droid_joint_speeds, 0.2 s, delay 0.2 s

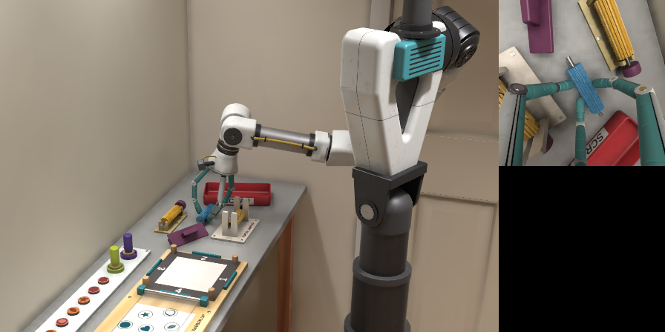R joints 30 15 -44 88 26 -84 74, 620 -71 19, 25 12 -96, 83 -54 14, 30, tips 0 -20 198, 21 13 199, -17 7 198. Torso joints 490. Base. Camera -745 1155 898, 65 -66 -37, -71 -70 1

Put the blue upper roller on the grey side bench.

[0.00, 0.00, 0.00, 0.00, 0.00, 0.00, 0.00, 0.77, 0.000, -0.026, 0.001, 0.025, 0.016, -0.005, -0.031, 0.017, 0.000, 0.000, 0.000, 0.000, 0.00]
